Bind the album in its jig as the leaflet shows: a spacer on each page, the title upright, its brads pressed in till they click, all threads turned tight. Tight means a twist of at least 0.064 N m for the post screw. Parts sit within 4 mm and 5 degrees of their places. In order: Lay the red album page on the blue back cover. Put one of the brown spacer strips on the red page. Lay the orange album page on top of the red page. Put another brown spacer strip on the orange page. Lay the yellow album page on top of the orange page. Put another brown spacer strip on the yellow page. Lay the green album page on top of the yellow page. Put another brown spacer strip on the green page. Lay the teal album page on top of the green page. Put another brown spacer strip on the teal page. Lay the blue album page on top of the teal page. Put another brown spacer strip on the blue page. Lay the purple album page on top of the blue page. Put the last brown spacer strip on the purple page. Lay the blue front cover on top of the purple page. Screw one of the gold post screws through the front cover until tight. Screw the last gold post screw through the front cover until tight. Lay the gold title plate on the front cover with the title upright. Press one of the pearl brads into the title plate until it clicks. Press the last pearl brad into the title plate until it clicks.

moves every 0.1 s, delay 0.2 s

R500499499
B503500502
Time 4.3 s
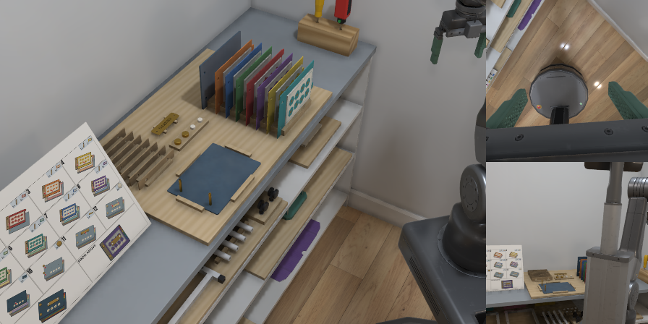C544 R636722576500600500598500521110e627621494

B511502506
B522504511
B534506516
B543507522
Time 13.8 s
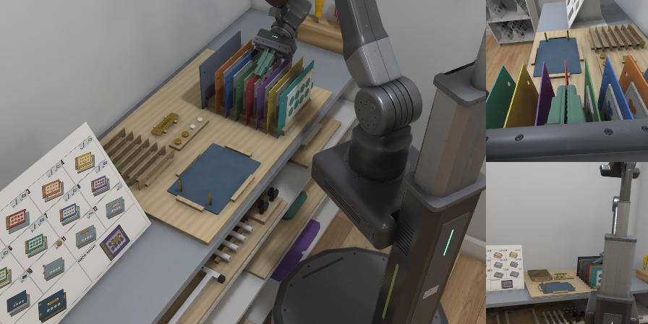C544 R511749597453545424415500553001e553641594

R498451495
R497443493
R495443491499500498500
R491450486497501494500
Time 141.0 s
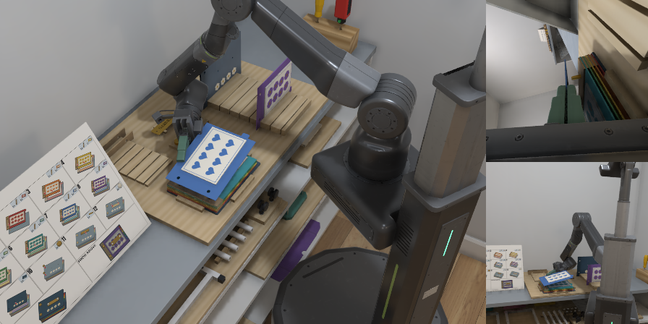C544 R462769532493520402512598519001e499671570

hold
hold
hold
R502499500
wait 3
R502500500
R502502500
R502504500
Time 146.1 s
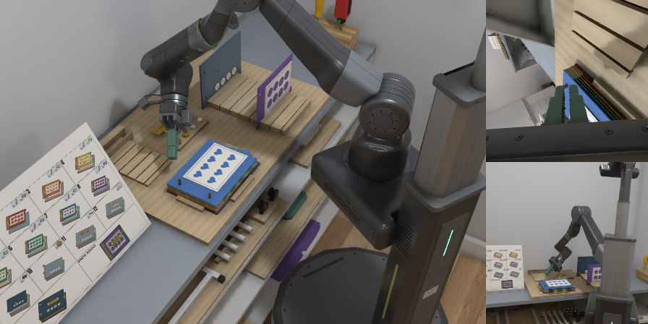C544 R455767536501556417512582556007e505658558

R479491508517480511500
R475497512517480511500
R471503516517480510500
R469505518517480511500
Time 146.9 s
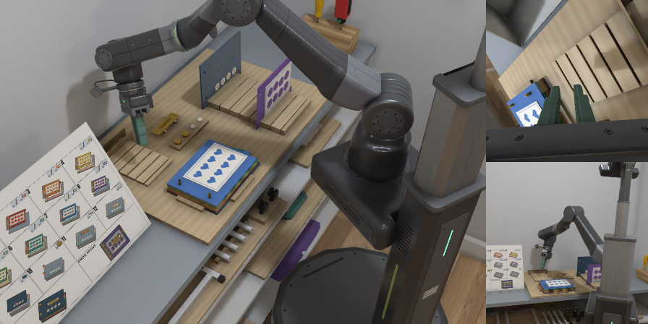C544 R433765547515590459451543576018e498663545

R470508517517480511500
R475509515516481511500
R483508510514484510500
R492508506511487508500
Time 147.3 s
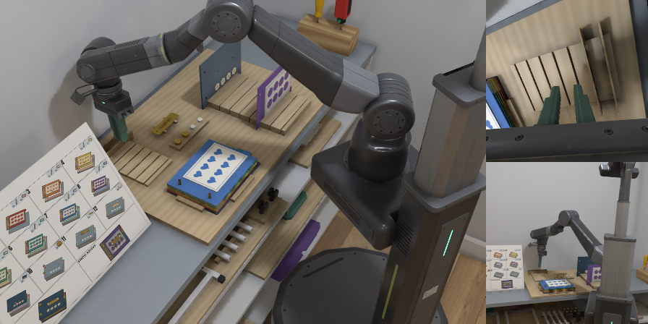C544 R419768555508599486425515564018e494669540

R497505503507492504500
hold
hold
hold
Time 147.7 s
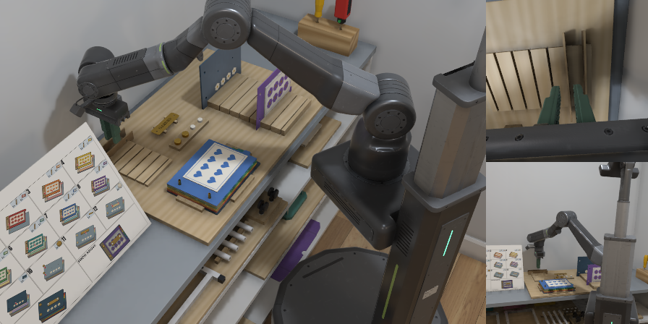C544 R414771557501600500415500552018e494669537

hold
hold
R502504500
R502510500
R502516500
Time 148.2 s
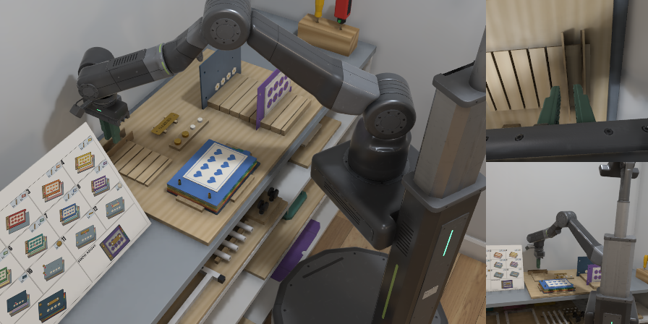C544 R414771557501600500415500552018e494669537

R501517499
R501514499
R501509500500500501500
R501504500
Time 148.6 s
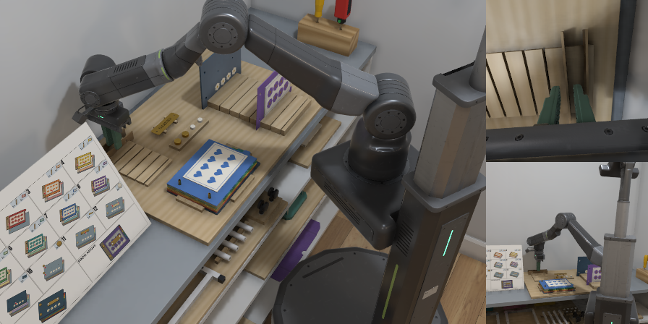C544 R415778557501600500415501552018e492672537

hold
hold
R501498500500500500483
hold
hold
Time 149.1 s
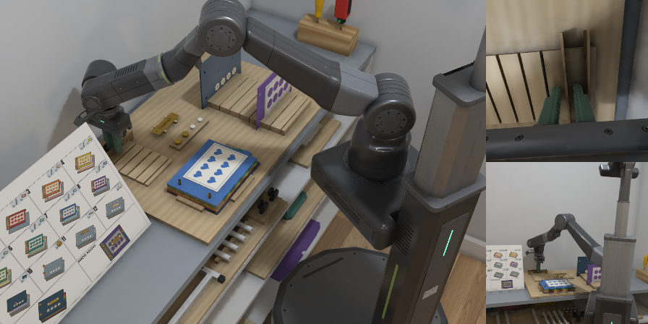C544 R415780557500600500415500552018e491673538

hold
hold
hold
hold
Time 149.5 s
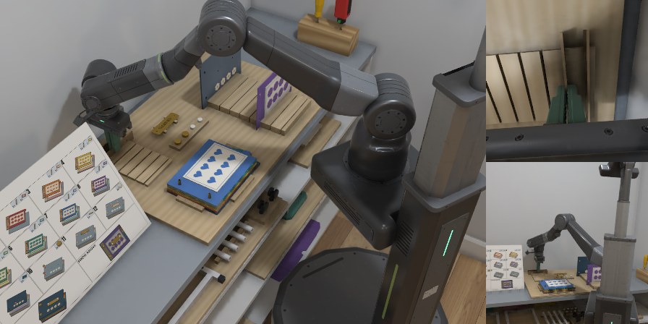C544 R415780557500600500415500552002e491673538

hold
R502490499500501500500
R505480499499504500500
R513473497498510500500
R522472493497516499500
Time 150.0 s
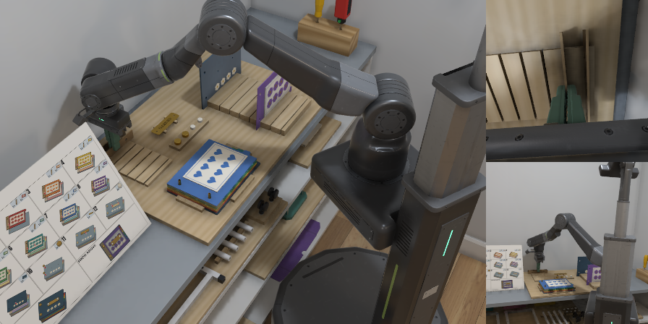C544 R415776557500600500416500554002e493670538

R530478488496521499500
R536486483495525499500
R540493480494527498500
R542497478494528498500
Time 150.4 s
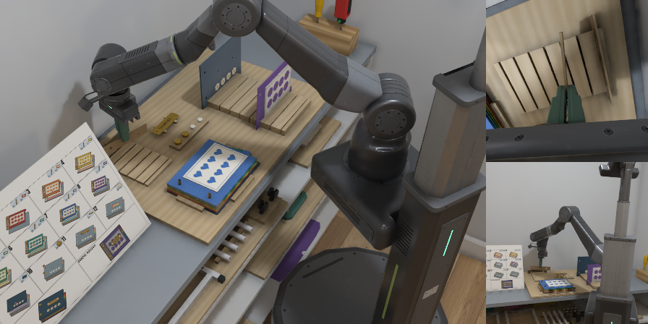C544 R427767553500600494436505577002e502657537

R542498477494527498500
R542498477494527498500
R541498478494527499500
R541498478494527499500
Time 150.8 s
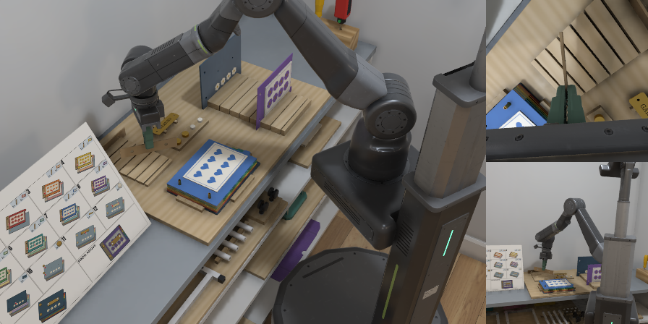C544 R445766543498599485473514595002e512645535

R541498478494527498500
R540498479494528498500
R538500480494528498500
R535502482494526499500
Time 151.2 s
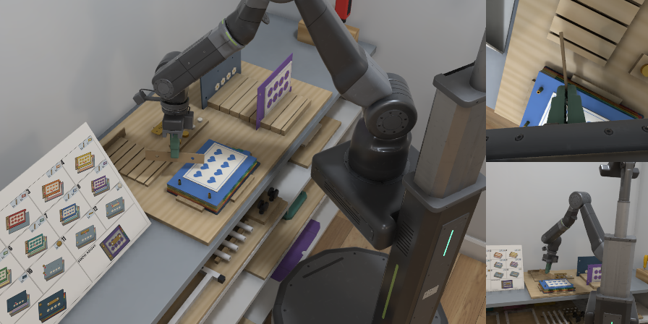C544 R462766534492597479514522596002e524636532

R528506485495523499500
R520509490496519499500
R512510494498511499500
R505509498499504500500
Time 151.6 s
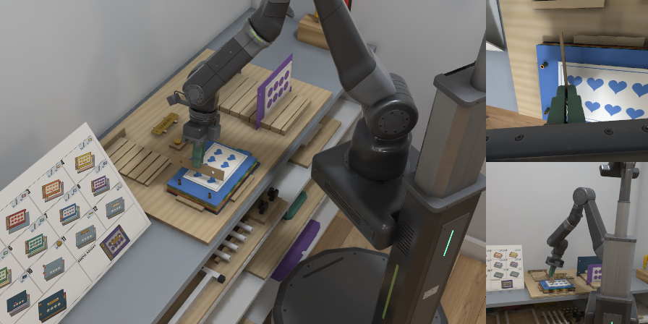C544 R474769527485596475547529584002e530632530

R502505500
hold
R501499500500500500500
hold
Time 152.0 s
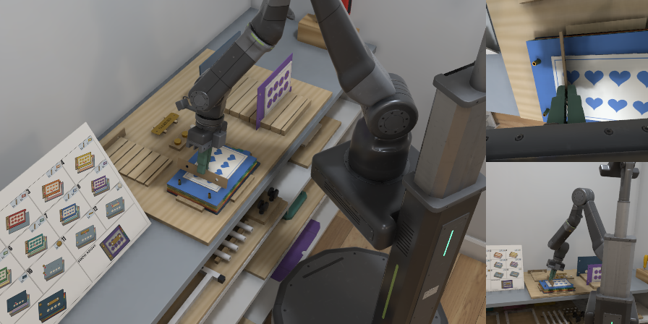C544 R475771527485596475550529581002e528633530

R501500500500500500540
R501500501500500500540
R501499501500500500540
R500499500500500500539
hold
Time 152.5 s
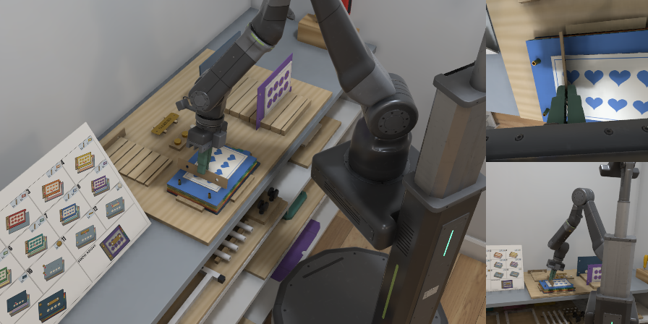C544 R475771527485596475550529581017e528633530

R501500500
hold
R502502502504500498500
R502504503509500495500
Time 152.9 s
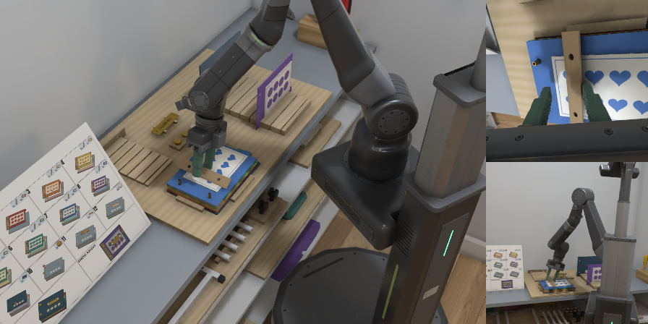C544 R475771526485596475550529581045e528633529

R503507503512500492500
R503508503514500491500
R503507504513500493500
R502505504509500495500
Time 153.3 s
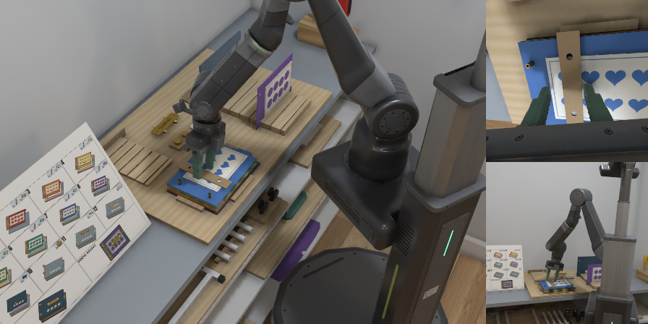C544 R476773527492599486552516584045e526635526

R502502503505500497500
hold
hold
R501500500
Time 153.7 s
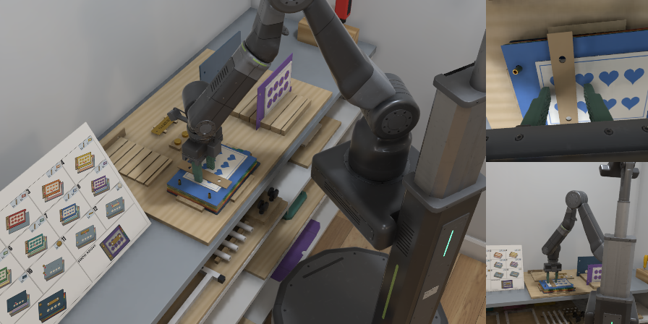C544 R477776529500600500553500585045e523637521

hold
hold
R501500501
hold
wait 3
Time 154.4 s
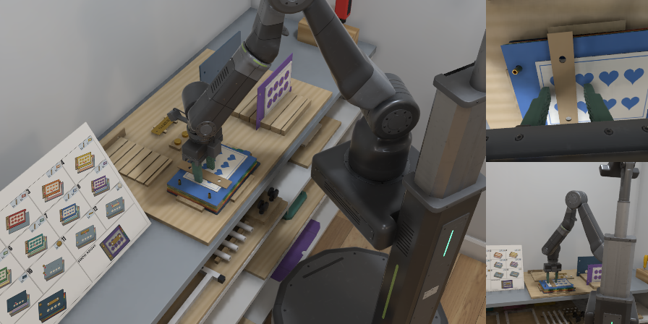C544 R477776529500600500552500585045e523637521

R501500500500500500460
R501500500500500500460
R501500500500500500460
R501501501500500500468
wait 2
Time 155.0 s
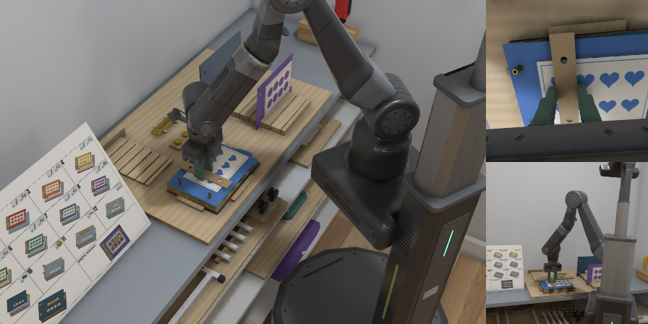C544 R477776529500600500552500585027e523637521

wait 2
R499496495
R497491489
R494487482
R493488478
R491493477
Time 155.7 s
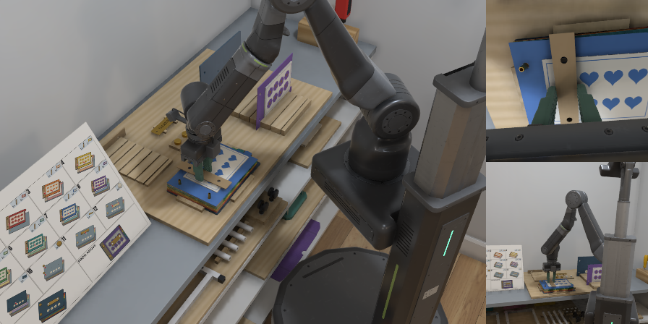C544 R476773526500600500553500585027e525636519

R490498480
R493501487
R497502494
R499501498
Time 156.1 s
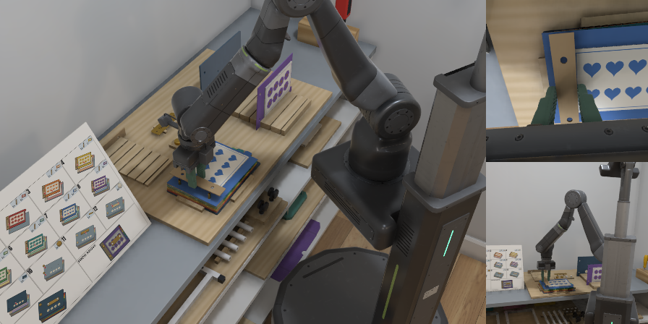C544 R471771516500600500552500585027e525637515

R500500500
hold
hold
hold
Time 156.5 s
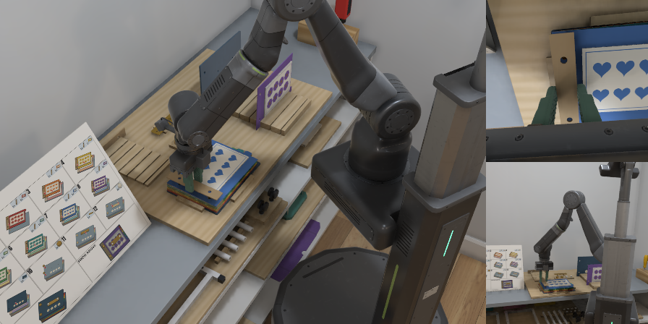C544 R471772515500600500552500585027e525638515

R500500501
R500501501
R500503501
R500504501
R501504501
R501504501
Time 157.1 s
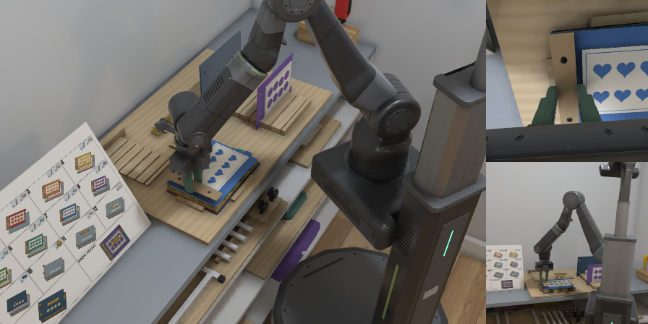C544 R471773515500600500552500585027e524638515

hold
hold
R501499500
hold
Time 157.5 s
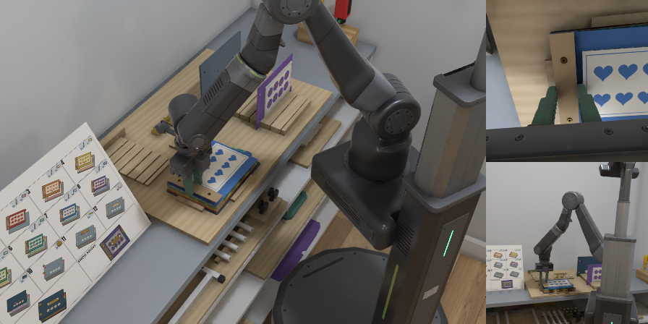C544 R471774515500600500552500585027e523639514

hold
R501501500
R501503500
R501504501
R500503501500500500510
R500501501500500500507
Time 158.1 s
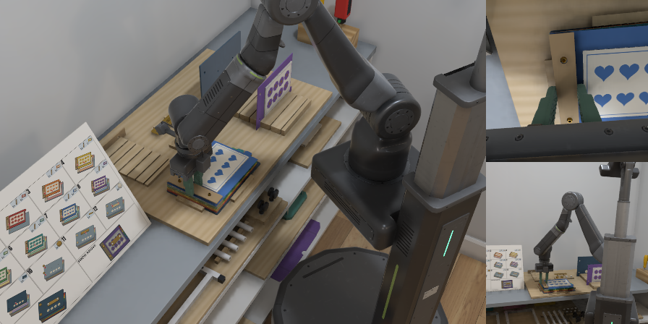C544 R471775515500600500552500585027e522640514

hold
hold
hold
hold
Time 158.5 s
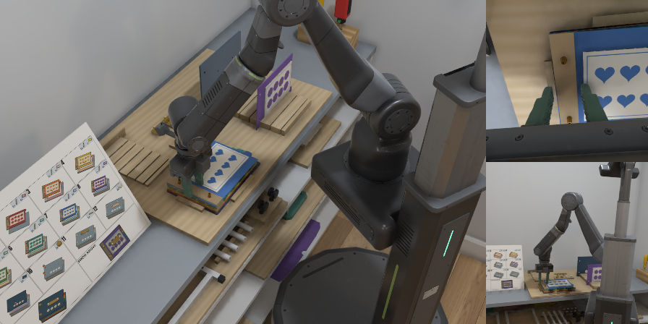C544 R471776516500600500552500585037e522640514

hold
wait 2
R502489502500499501500
R505477506499497502488
R510470516498493507500
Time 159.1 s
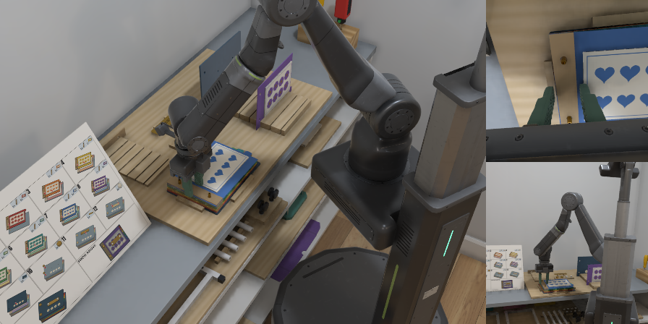C544 R471774516500600500552500585034e523639514

R515468526497487511500
R519467533497483515500
R520469537497480517500
R521471536496480517500
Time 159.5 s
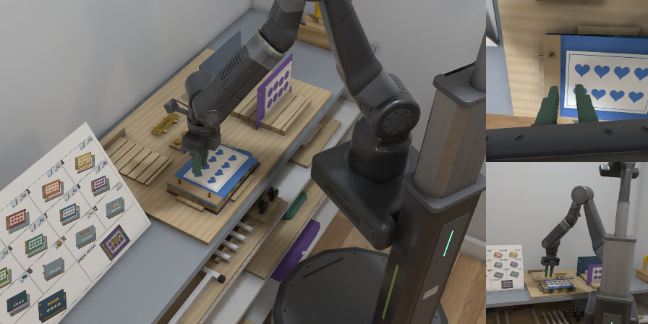C544 R475762524488599496539509592022e534631521

R520473534496481516500
R520473533497481515500
R520473533497481515500
R520474533497481516500
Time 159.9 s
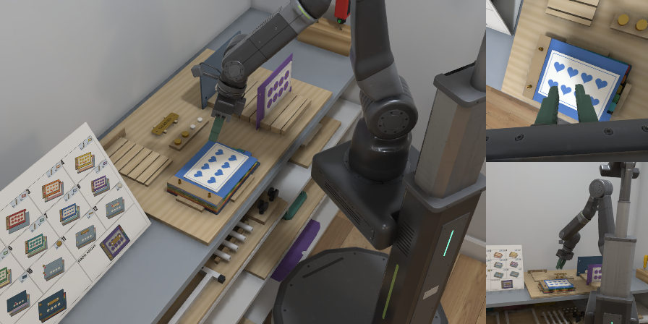C544 R485749541465592481504521598022e559620535

R521475534496480517500
R522478535496479517500
R523484536496478518500
R524490537496478519500
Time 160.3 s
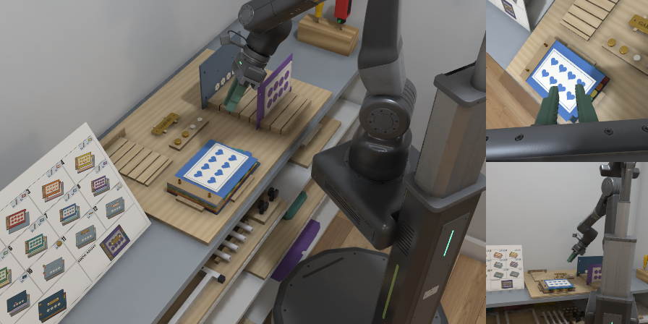C544 R494738556451579464470524592022e570618542

R525494538496478519500
R527497538496478518500
R527499538496479517500
R526502537497481515500
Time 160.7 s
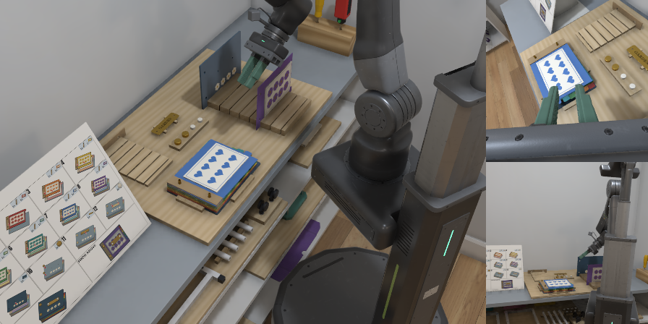C544 R505734572446562443437515576022e565622559

R526507535497484513500
R523511531497487511500
R519512526498490508500
R513509518499493505500
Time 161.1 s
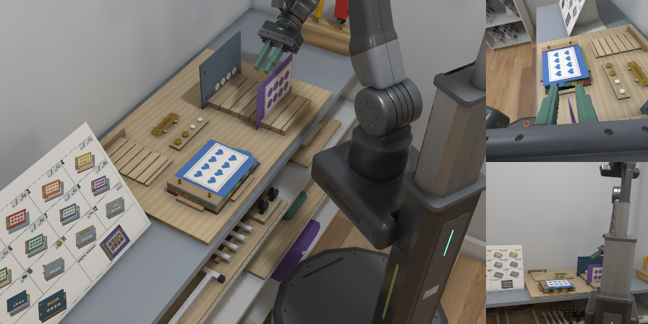C544 R514736586450549429420505560022e561628575

R507504507500496502500
R502501500
hold
hold
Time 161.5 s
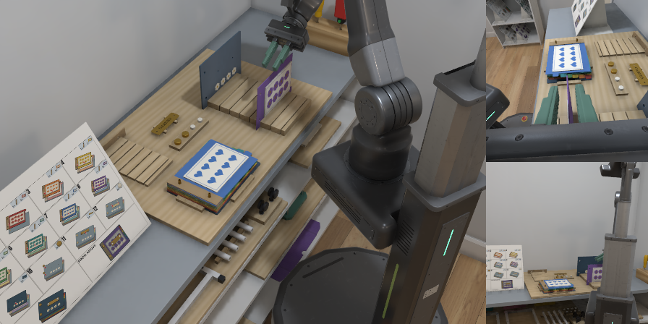C544 R519739593453544424415500552022e559634587

hold
hold
R500499498
hold
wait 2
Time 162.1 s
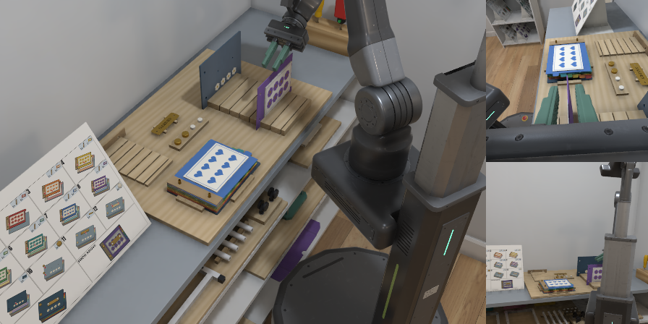C544 R519739593453545424415500552022e559634587

R500505499
R500511499
R500516499
R501519499
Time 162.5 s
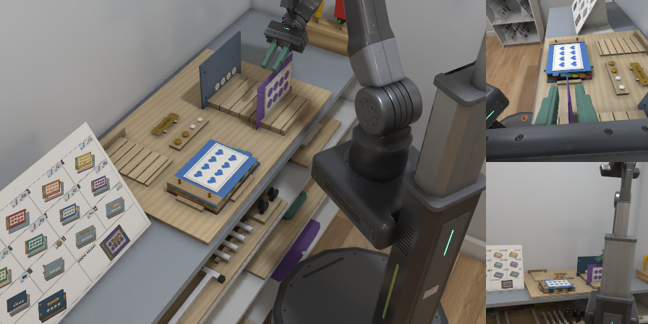C544 R518741592453545424415500552022e558636589

R501517499
R501512499
R500506499
hold
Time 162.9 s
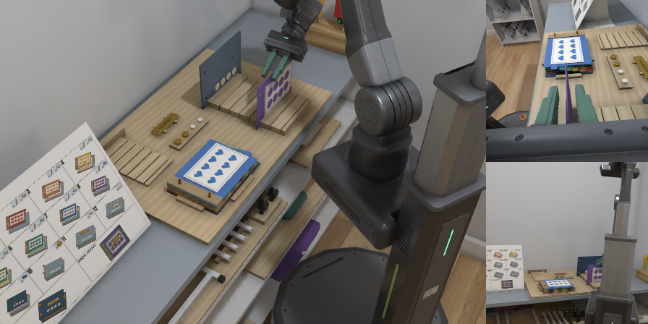C544 R519748593453544424415500552022e556640593

hold
R501499499500500500478
hold
hold
hold
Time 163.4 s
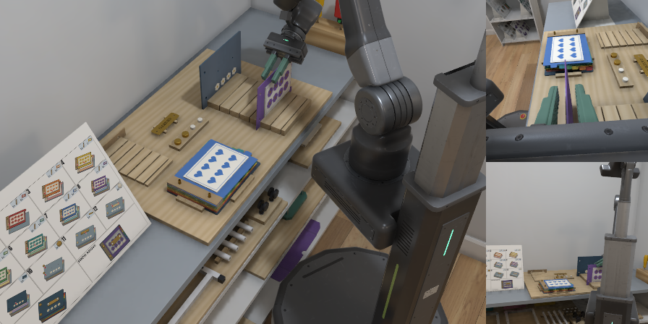C544 R519749592453545424415500552022e556640594

hold
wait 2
R501499499500500500500
hold
hold
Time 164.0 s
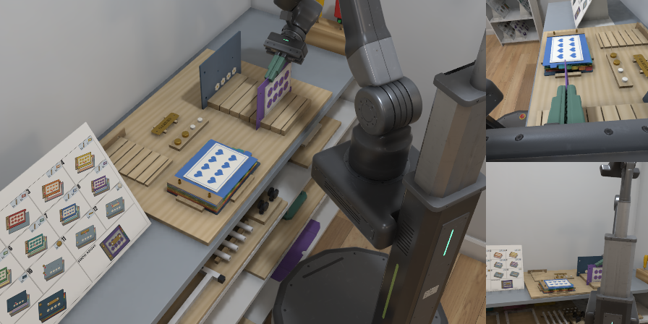C544 R518749593453545424415500553001e556640594

hold
R500490499
R500478498
R499463496
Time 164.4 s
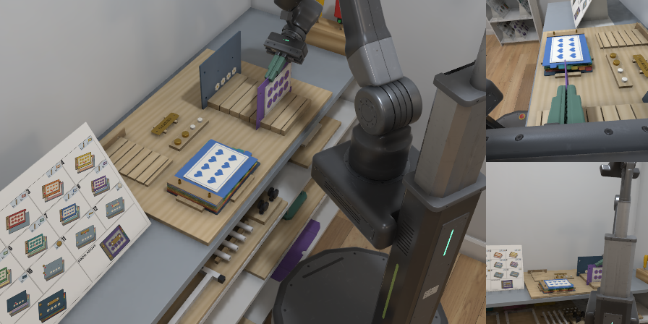C544 R518747593453544424415500553001e557639593

R498451495
R496444493
R494443491499500498500
R489449487497501494500
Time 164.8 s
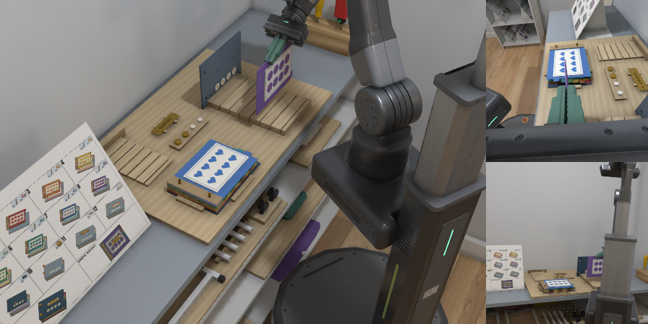C544 R517728591453545424415500553001e563629578

R484459481494501489500
R476471474491502483500
R470481468489503479500
R467492464489503478500
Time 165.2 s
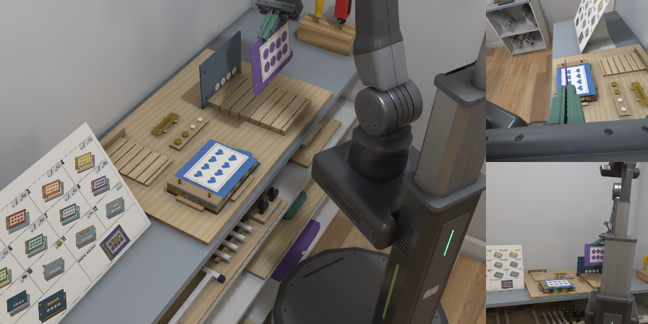C544 R510710583459546421418518554001e566623564

R466500461489503478500
R465509459489503479500
R465516457490503479500
R465522458490503480500
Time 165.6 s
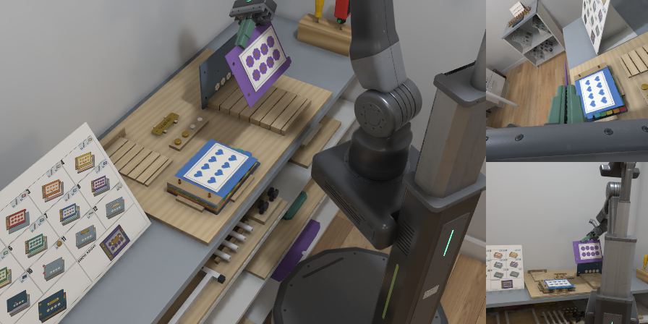C544 R496709566471545415432552551001e559623560

R466527460490503480500
R468534463490503480500
R470539466491503480500
R471542469491503480500
